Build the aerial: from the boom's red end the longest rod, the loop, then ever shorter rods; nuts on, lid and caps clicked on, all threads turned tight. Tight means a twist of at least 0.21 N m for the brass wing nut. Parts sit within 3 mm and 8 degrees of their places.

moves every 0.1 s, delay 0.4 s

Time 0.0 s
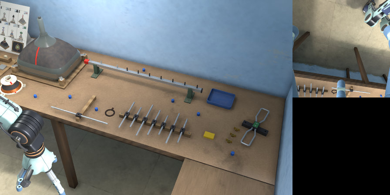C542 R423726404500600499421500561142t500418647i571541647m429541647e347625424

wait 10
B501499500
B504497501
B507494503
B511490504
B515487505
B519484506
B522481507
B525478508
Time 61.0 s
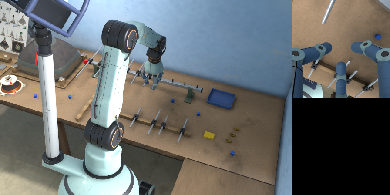C542 R512761565496600503594505465038t500474646i524514647m477513647e481650502

R503524450
R502529465499501501500
R500528483
R500518494
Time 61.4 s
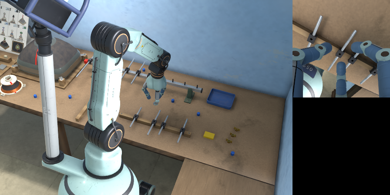C542 R514762539494600503594507465038t500474646i524514647m477513647e474644487

R500507498
hold
hold
R499512502
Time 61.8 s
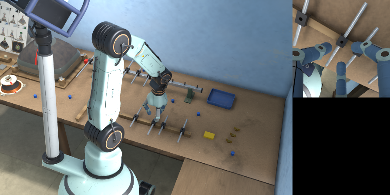C542 R515774526493600503593508464038t500474646i524514647m477513647e476644488

R499524504
R499526503
R498521502500501500500
R499512500
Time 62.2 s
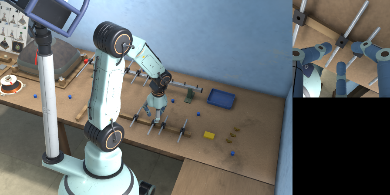C542 R515776526493600502593507464038t500474646i524514647m477513647e478645490

R500504500
Rt500499501
hold
R500500500500500499500t500503501i495497500m505497500
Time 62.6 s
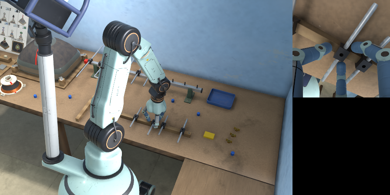C542 R514785527493600502593507464038t500474646i524514647m477513647e483648496

R500500501t500504501
R500500501t500505500m505497500
R501500501t500506500i495497500m505497500
Rt500506500i497498500m501500500
Rt500506499i499500499
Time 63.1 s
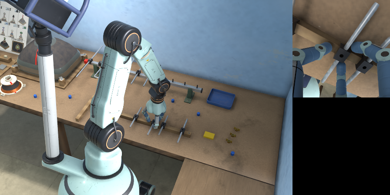C542 R514785527493600502593507464037t500474646i523514647m478513647e483648496

Rt500506499i500500499
Rt500506499
R500499500t500503499i494496498m506496498
R501491499t500505497i489494495m511493495
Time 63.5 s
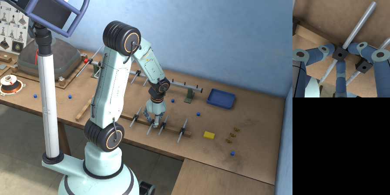C542 R514785527493600502593507464027t500479647i519511648m481510648e483648496

R502480499t500507496i485492494m515491493
R503467502i487493494m514493493
R504458508i487494495
R505458522
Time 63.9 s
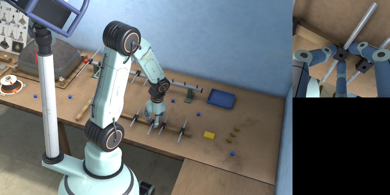C542 R514784527493600502593507464024t500483647i519511647m481511647e482647495

R507462537i487495495
R509474550
R508488556
R508496559
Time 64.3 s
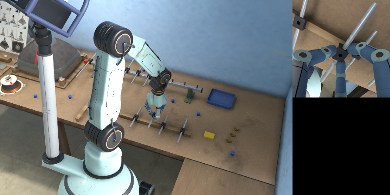C542 R515771528494600503593507464022t500483646i518509646m482509647e475644488

R508499561
R508501560
R508502560i487495494m514495494
R507503558
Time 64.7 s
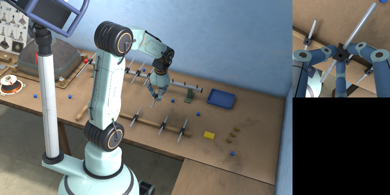C542 R519760548494600502593506464022t500483646i518509647m482509647e478646492

R507506555
R506511541
R504513526
R501509512
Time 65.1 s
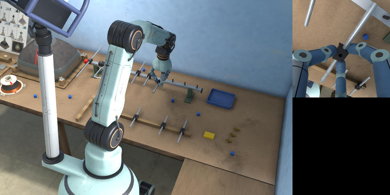C542 R523760578494600501593506464022t500483646i518509647m482510647e488657513

hold
R500501500
R501500500501500501500
hold
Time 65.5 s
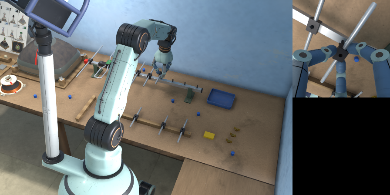C542 R525764594494600502593506464022t500483646i518509647m482510647e491665523

hold
R500500500500500499500i486496494
R500501500500500497500
R500502499500500496500
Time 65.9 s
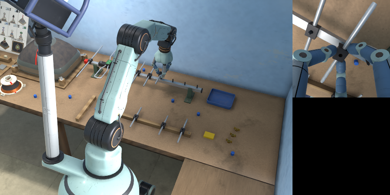C542 R525764594493600502593507464022t500483646i518509647m482510647e492665522

R500504499500501497500
R500506500
R500506500
R500506500
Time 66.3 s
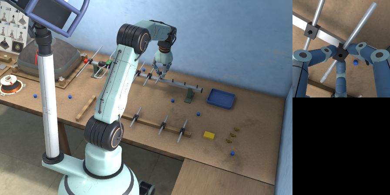C542 R525765594495600503593505464022t500483646i518510647m482510647e491665522

R500505500
R500506500
R500506500
R500506500
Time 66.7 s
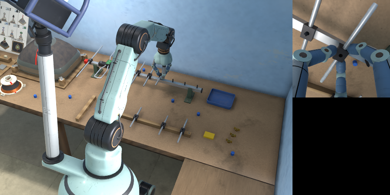C542 R525767594498600503593503463022t500483646i518510647m482510647e491665522

R500505500
R501505500
R501504500
Rt500506498m515496494
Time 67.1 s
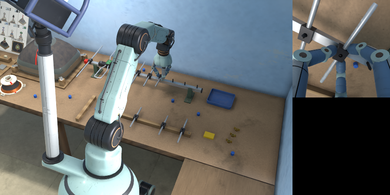C542 R525769594498600503593503463022t500483646i518510647m482510647e491666523

hold
hold
Rt500504498i491497496m510497496
Rt500501499i498499499m502499499
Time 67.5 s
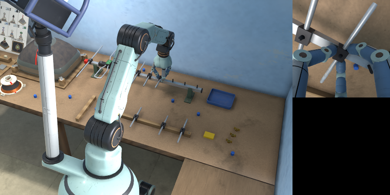C542 R525771594498600503593503463022t500483646i518510647m482510647e491667524

Rt500498500i501501500m499501500
Rt500497500i502502500m498501500
Rt500498500
hold
hold
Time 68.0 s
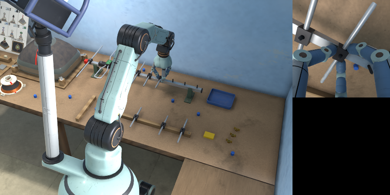C542 R525771594498600503593503463024t500482646i518510647m481510647e491667524

R499499500
R499496500
R500487500t500499500
R503479496500501500500i499499500m501500500
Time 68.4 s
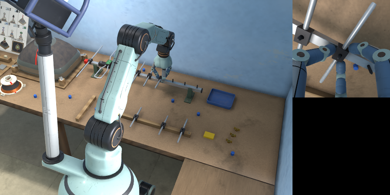C542 R525771594498600503593503463028t500480646i520512647m480511647e492667524

R510473485499507500500t500498501
R518476472499514500500
R526490460499519500500
R529508456498523499500
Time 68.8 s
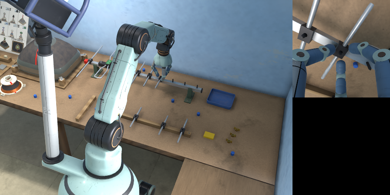C542 R525766593498600503593503462028t500480646i520512647m480511647e491665522

R524530464498523499500
R516543476498521499500
R508540488498515499500
R503527496499508499500
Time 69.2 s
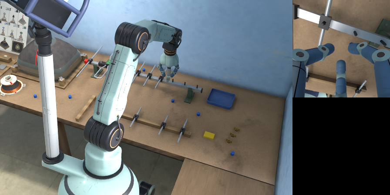C542 R534761580499600502582502442028t500478647i519511647m480511647e491659515

R500513499
hold
hold
R500513500
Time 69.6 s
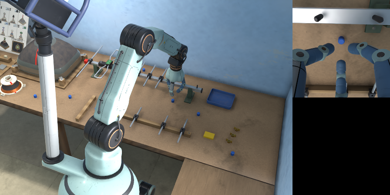C542 R540777571500600500563500423028t500478647i519511647m480511647e496662515

R499525500
R499527500
R500522500
R500512500
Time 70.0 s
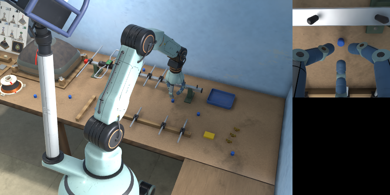C542 R540779571500600500562500422028t500478647i519511647m480511647e496663516

R500504500
hold
hold
Rt500506500i495497500m505497500
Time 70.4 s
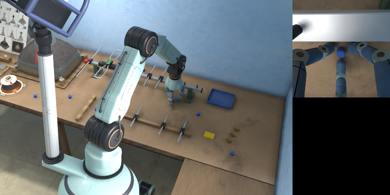C542 R540790571500600500562500422028t500478647i519511647m480511647e499667520

hold
Rt500506500i495497500m506497500
Rt500506499i495497499m506497499
Rt500506499i495497499m506497499
Rt500506500i495497500m505497500
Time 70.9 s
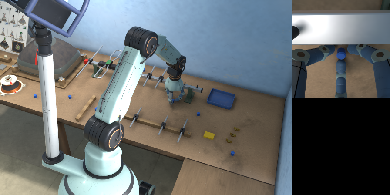C542 R540790571500600500562500422021t500482647i516509647m483509647e499668521

Rt500503499i496498498m504497498
Rt500506496i490495494m509494494
Rt500510493i485492490m514492490
Ri486492491
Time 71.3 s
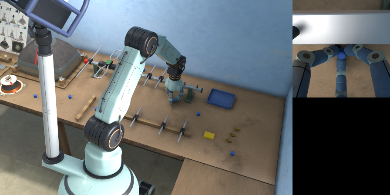C542 R540790571500600500562500422012t500487647i513507647m487507648e499668521

R500494500i487493492m513493492
R500484499
R498483488m513494493
R494491470
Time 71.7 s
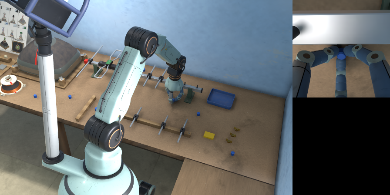C542 R540790571500600500562500422010t500487646i512507646m488506646e499668521

R493502465
R495511475
R498512488
R499507496
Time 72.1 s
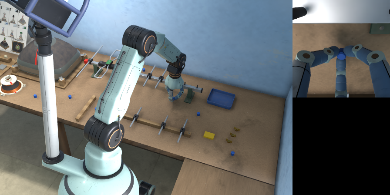C542 R539784565500600500562500422010t500487646i512507646m489506646e497662515

hold
hold
hold
R500501501
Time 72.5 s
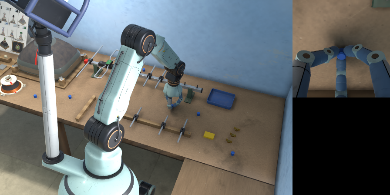C542 R537788557500600500562500422010t500487646i512507646m489506646e497661514

R500504500
R500505500
R500505500
R500505500
hold
R500500500
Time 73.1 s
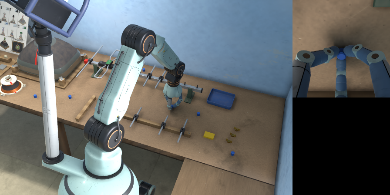C542 R537789557500600500562500422010t500487646i512507646m489506646e497662514

hold
hold
Rt500509496i487491492
hold
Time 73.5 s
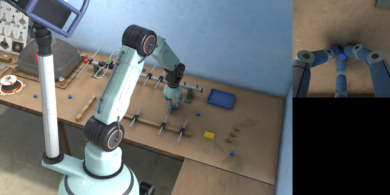C542 R537790557500600500562500422010t500488646i512507646m489507646e498662515

hold
Rt500509496i488493493m511494494
Rt500504498i494497497m505497497
R500500500t500499500i500501500m499500500
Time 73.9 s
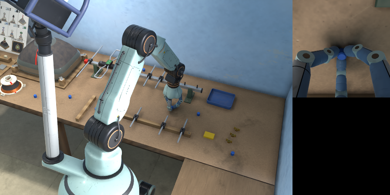C542 R537790557500600500562500422010t500488646i512506646m489506646e498662515

Rt500497500i502501500m498501500
Rt500496500i504502500m496502500
Rt500487500i511506500m489506500
Rm489506500
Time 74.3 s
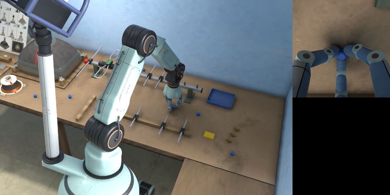C542 R537790557500600500562500422011t500487646i512507646m488507646e497662515

Ri507504500m492505500
hold
hold
hold
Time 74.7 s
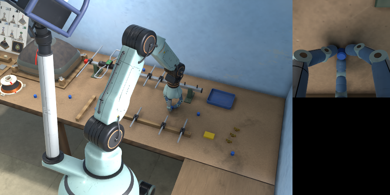C542 R537790557500600500562500422026t500478646i519510646m482510646e498662515

hold
R500499500
R500492500
R500483500
R501472495500498501500
R503464487500493501500
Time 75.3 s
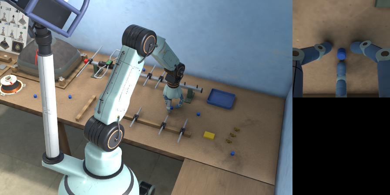C542 R537790557500600500562500422038t500473646i523513646m476514646e497662515

R507467472501488501500
R511475457501484502500
R513485448501481502500
R514494444501480502500
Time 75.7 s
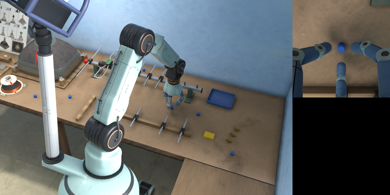C542 R537783557500600500563500423038t500473646i523513646m476514646e495659511

R514500443501481502500
R514503444501483502500
R511506456500487501500
R507510470500492501500
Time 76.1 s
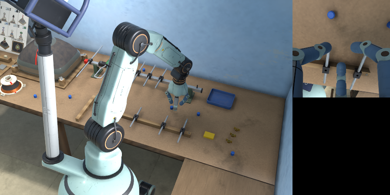C542 R542772540497600502579503439038t500473646i523513646m476514646e490651499

R504508483499496500500
R502503494
hold
R500500501500500500500
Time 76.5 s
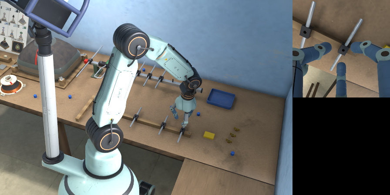C542 R547772517494600503592507461038t500473646i523513646m476514646e491649493

hold
hold
R500509501
R500521503
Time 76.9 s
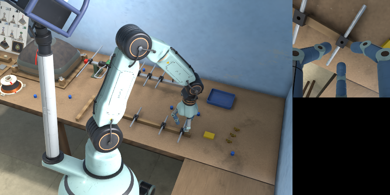C542 R548774512493600503593507464038t500473646i523513646m476514646e493650493

R499526504
R499523502
R499515500
R499506500
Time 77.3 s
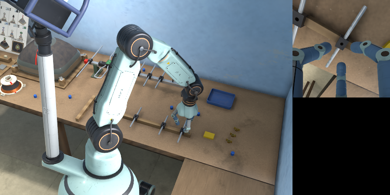C542 R548779513493600503593507464038t500473646i523513646m476514646e496651494

Rm500500501
R500501500t500500501
Rt500500501i499500500m501499500
R500500500t500503501i496498501m505497500
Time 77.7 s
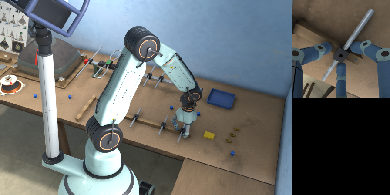C542 R548785513493600503593507464038t500473646i523513646m476514646e500654497

R499500501t500504501
R499500501t500505500i496498500
Rt500506500i495497500m505497500
Rt500506500i495497500m505497500
Rt500506500i499500500m501500500
Rt500507499
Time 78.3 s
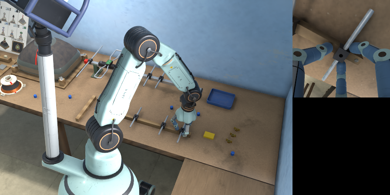C542 R547785514493600503593507464030t500476647i520511647m480511647e500654497

Rt500507499
R502495499t500502499i497499499m503499499
R503485499t500504498i492495497m508495497
R502473501t500506497i488492495m512492495
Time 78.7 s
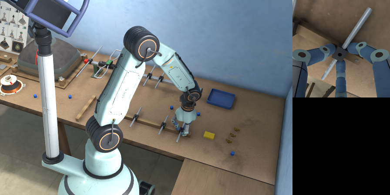C542 R547785514493600503593507464026t500481647i519511648m481511648e500654497

R501463503t500509496i486492493m514492493
R501458514
R499458528
R497467541i487494494m513494494
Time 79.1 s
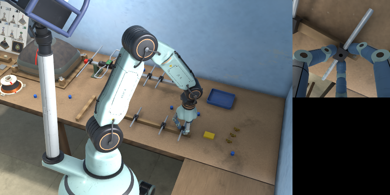C542 R548779514493600503593507464023t500483647i518510647m482510647e496651495

R495480549500500501500
R494491555
R493498557
R493500557
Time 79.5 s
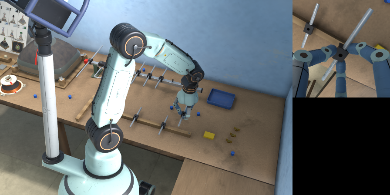C542 R548763522494600502593506464022t500483647i518509647m482509647e488648492

R493500557
R493501557
R493501557
R493503556
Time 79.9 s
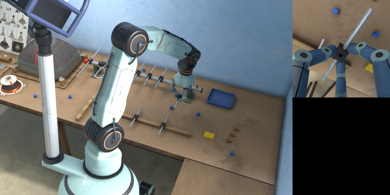C542 R545759546493600502593507464022t500483647i518509647m482509647e490650498

R493506553
R495510541
R497514527
R499511513
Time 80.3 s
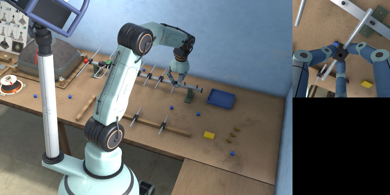C542 R542759572493600502593507464022t500483647i518509647m482509647e494657509

R500505504
hold
hold
Ri486495494m513495494
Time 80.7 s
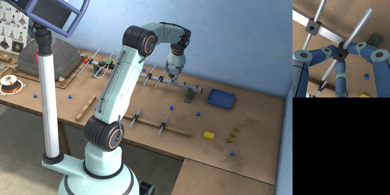C542 R540764588493600502593507464022t500483647i518509647m482509647e497666520

hold
R501502500500501498500
R501504500
R500505500
R500506500
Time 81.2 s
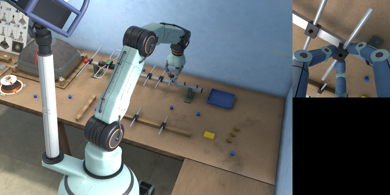C542 R540764588493600503593507464022t500483647i518509647m482510647e498667521

R500506500
R500505500
R500506500
R500506500
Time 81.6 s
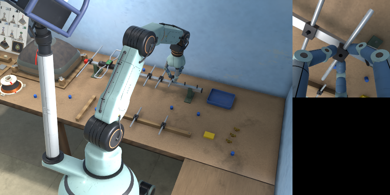C542 R540766588495600503593505463022t500484646i518510647m482510647e498667521

R500505500
R501505500
R501506500
R500505500
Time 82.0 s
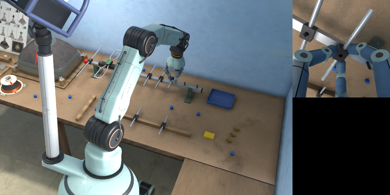C542 R540769588495600503593505463022t500484646i518510647m482510647e498668522

Rm514495494
hold
hold
Rt500504498i492497497m508497497
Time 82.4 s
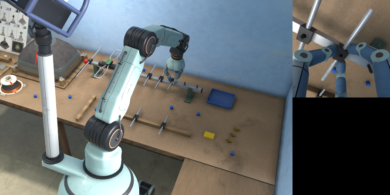C542 R540771588495600503593505463022t500484646i518510647m482510647e498669522

Rt500501500i499500500m501500500
Rt500498500i502501500m498501500
Rt500496500i503502500m497502500
Rt500490499i507504499m493504499
hold
Rt500494500i503502500m498502500
hold
